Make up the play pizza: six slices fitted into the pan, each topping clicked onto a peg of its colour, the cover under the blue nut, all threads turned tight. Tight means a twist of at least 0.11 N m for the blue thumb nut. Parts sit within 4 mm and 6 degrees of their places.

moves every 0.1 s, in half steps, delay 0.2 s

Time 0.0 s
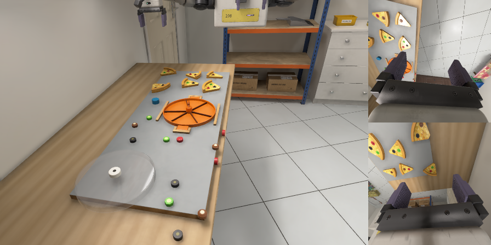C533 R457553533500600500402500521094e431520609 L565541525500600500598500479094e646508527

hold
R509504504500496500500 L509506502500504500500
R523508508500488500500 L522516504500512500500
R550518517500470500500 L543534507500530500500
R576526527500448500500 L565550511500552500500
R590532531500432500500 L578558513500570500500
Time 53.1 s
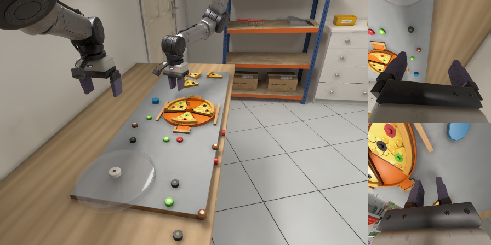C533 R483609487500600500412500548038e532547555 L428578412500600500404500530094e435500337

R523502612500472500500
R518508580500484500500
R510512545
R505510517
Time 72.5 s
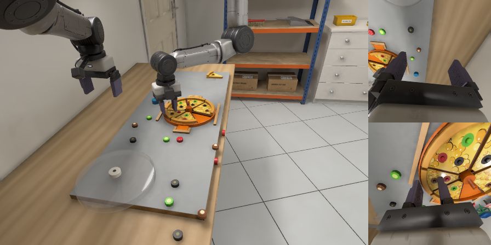C533 R476611442500600498595500532035e546562485 L428578412500600500404500530094e435500337

R554496614502528499504e579494561
R557502617502532499500e581486560
R556502617502536499500e582482554
R556500617502538499500e580476548
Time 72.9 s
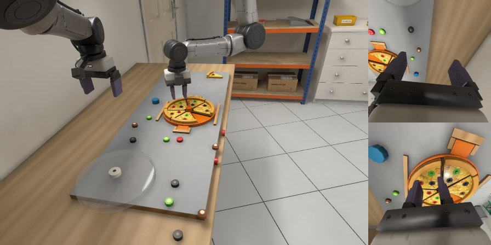C533 R487609465500600498599500514035e563561498 L428578412500600500404500530094e435500337

R556500617502540499500e577472545
R555500615502540499500e572468542
R557502615502540499500e569466539
R557502615502540499500e564462534
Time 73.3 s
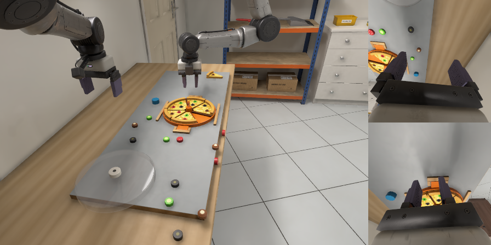C533 R498609487500600499599500488039e575557505 L428578412500600500404500530094e435500337

R555500615502538499500e557462534
R556500617502534499500e551462536
R555500615502530499500e548462537
R554500612502524499500e540462539
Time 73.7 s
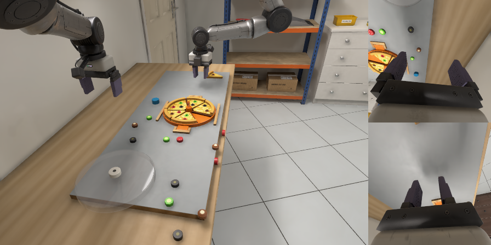C533 R512609515500600500590500457039e592547515 L428578412500600500404500530094e435500337

R549502601500516500500e532464539
R535508573500508500500e521474530
R520514542e507488519
R509512516
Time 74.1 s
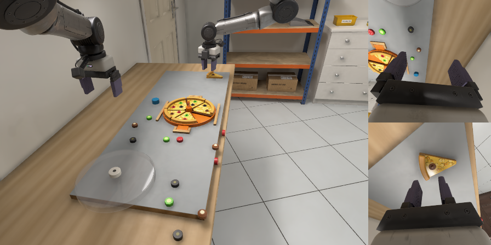C533 R521609535500600500584500446039e598541521 L428578412500600500404500530094e435500337

hold
hold
hold
hold
hold
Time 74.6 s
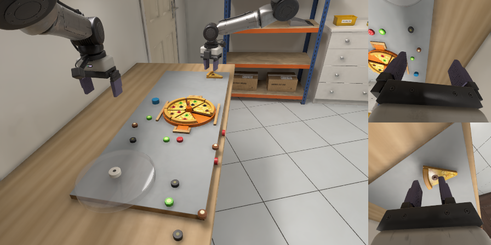C533 R523611538500600500584500446039e600539523 L428578412500600500404500530094e435500337

hold
R499512498
R499526496
R499532498
R500528500
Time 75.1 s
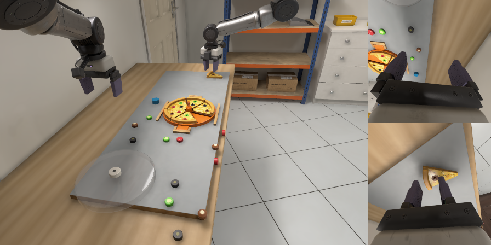C533 R523613538500600500584500446039e599540523 L428578412500600500404500530094e435500337

R500518500
R500506500
hold
R500500500500502500480
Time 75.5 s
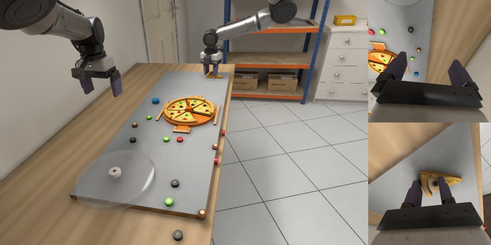C533 R523618537500600500584500446039e598542522 L428578412500600500404500530094e435500337

R500500500
R500500500500500500500
hold
hold
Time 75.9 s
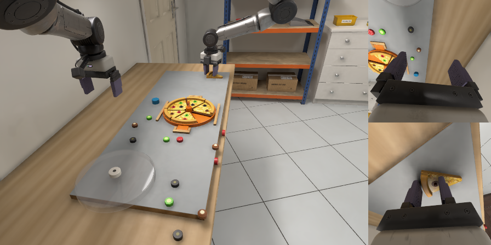C533 R523618537500600500584500445037e598542522 L428578412500600500404500530094e435500337

hold
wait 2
R500482500
R498464494500498500500
R496444470500482500500e514482515
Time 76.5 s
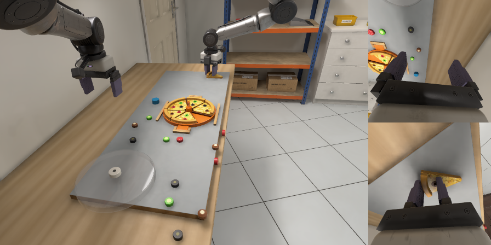C533 R523617537500600500584500446030e598541522 L428578412500600500404500530094e435500337

R492436440500462500500e514480521
R487454410500442500500e502490522
R486482390499426498500e485504521
R485496386499418498500e473514524
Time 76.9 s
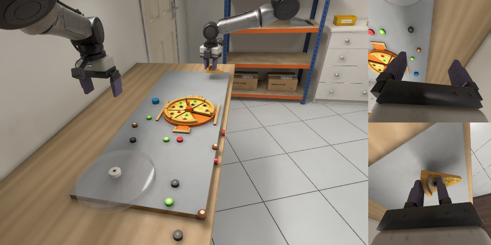C533 R522605529500600500593500462030e600538525 L428578412500600500404500530094e435500337

R483500395498416501500
R486500404498414501500
R487500408498414501500
R487500410500414500500
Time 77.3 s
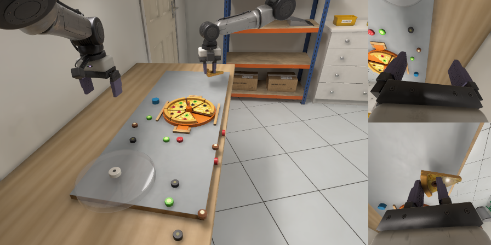C533 R518604506500600500598500522030e593542530 L428578412500600500404500530094e435500337

R487500410500416500500
R488500412500416500500
R486502413498416499500e431538497
R486502413498416499500e425538490
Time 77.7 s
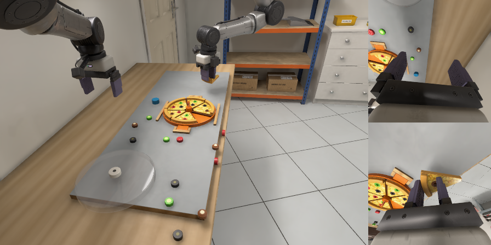C533 R516604489500600501571500570030e585547531 L428578412500600500404500530094e435500337

R485500411500416500500e424536480
R488498404500416500500
R487500400499416498500
R484500392499418498500
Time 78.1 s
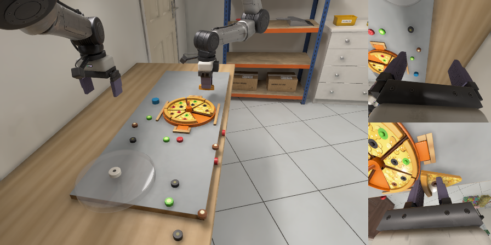C533 R512605467500600501508499600030e565557526 L428578412500600500404500530094e435500337

R483500386498422499500
R484508384498434501500
R485516394500452500500
R490524428500474500500e458508445
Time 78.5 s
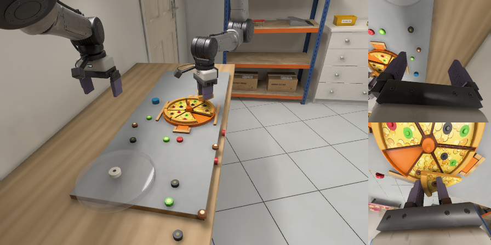C533 R509605444500600500450500587030e548563512 L428578412500600500404500530094e435500337

R495528466e479502477
R498522492
hold
hold
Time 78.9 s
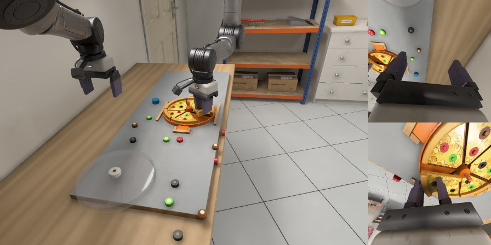C533 R506610431500600501436499577030e541564504 L428578412500600500404500530094e435500337

hold
hold
hold
hold
R502512499500498500500
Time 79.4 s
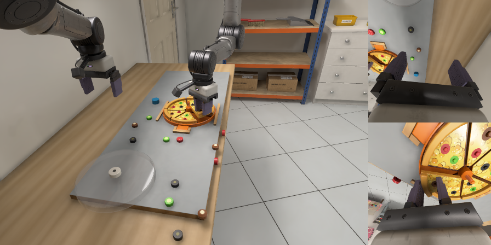C533 R506610431500600500436500577030e542564504 L428578412500600500404500530094e435500337

R503524497500496500500
R501530498
R500526500
R501516502
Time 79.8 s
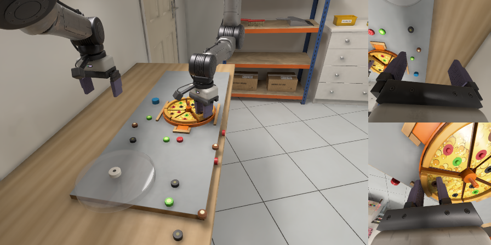C533 R507614430500600500435500576030e542564504 L428578412500600500404500530094e435500337

hold
R500500500
hold
R500500500500500500510
R500500500500500500505
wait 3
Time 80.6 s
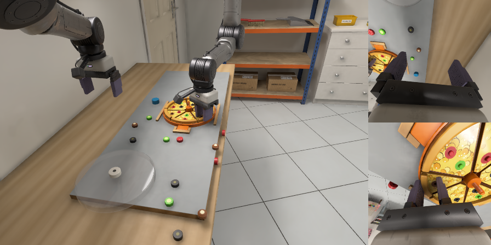C533 R507617430500600500435500576030e542564504 L428578412500600500404500530094e435500337

hold
hold
hold
R500486500 L515506494
R501466502 L536512486500498500460
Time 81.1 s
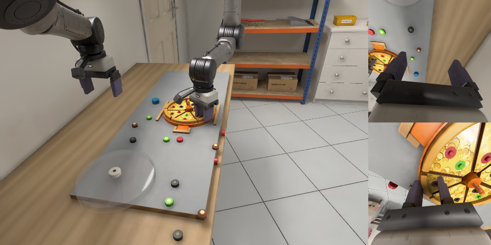C533 R507617430500600500435500576035e542564504 L428578412500600500404500530094e435500337

R501438510 L567524473500486500460
R501420525 L594534464500470500460
R499434563500502500500 L610540457500454500500
R498462598500504500500 L616540453500442500500
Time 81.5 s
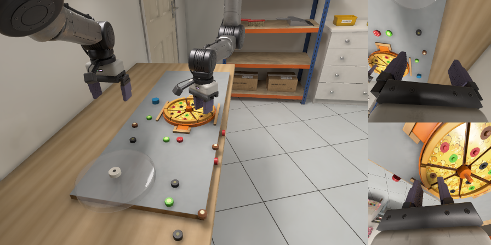C533 R507605433500600500435500576035e542564506 L441583407499600500402499519094e441504332

R498484619500506500500e517482605 L616540455500432500460
R499494623500508500500e519474611 L616542455499424498460
R497498623502510499500 L616542453499420498467
R499496623502510499500 L616540453500418500500e570526468
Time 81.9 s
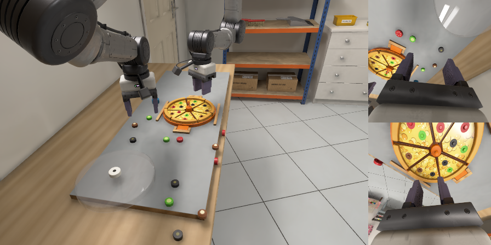C533 R507599456500600499438500579035e547560527 L465592396500600500404500470058e455511323

R500496620500510500500 L616540453500420500500e571522470
R498498621500512500500 L616542453502422499500e572522474
R498498621500512500500 L616542453500426500500
R498496619500512500500 L614540454500434500500
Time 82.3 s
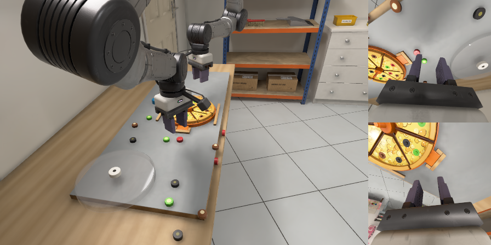C533 R507598482500600500445500583035e553550549 L490601386500600500438500422034e470517316

R496496621500510500500 L609546457500448500500
R496496621502510499500 L594552464500462500500
R496496621502510499500 L561550475500478500500
R498496621500510500500 L530540488e511518509
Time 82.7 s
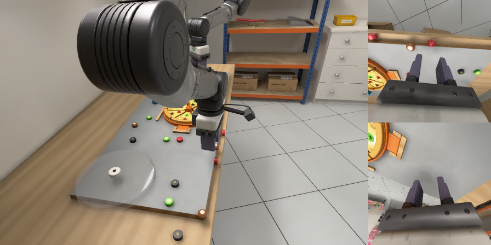C533 R507597508500600500452500588035e558534569 L513611377499600500473500404034e485521313

R497496615500508500500 L508522498
R496496605500506500500
R500498575500504500500 L499500498
R500498546
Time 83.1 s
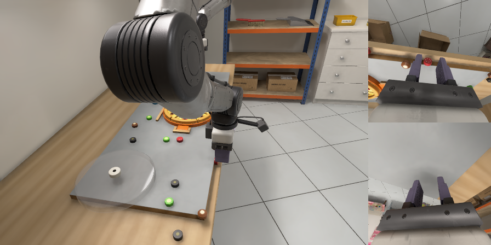C533 R507597530500600500457500590035e561519579 L517616375499600500476500403034e487524315

R500500521500502500500
hold
hold
hold
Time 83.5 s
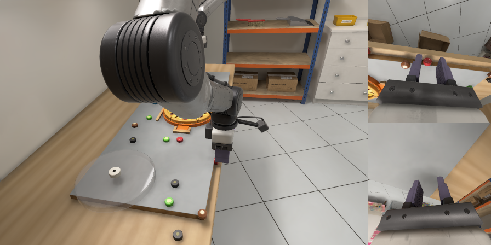C533 R507596539500600500459500591035e561510584 L517616375499600500476500403034e487524315

L499512502500498500500
L499526504
L501532504500498500500
L501530502
L500518500
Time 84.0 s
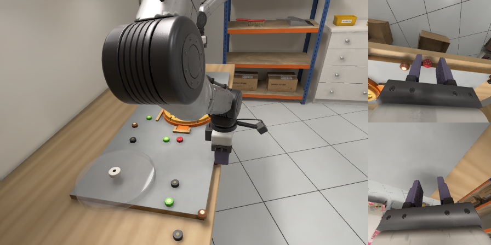C533 R507596539500600500459500591035e561510584 L517620375499600500477500403034e487527316

hold
hold
L500500500499500498478
L500500500
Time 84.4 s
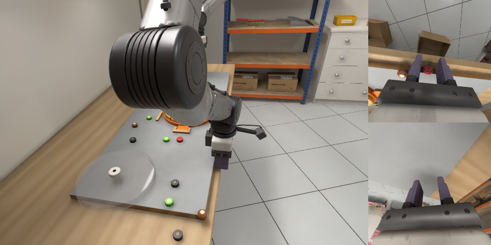C533 R507596539500600500459500591035e561510584 L517623376499600500477500403034e487528317

hold
hold
hold
hold
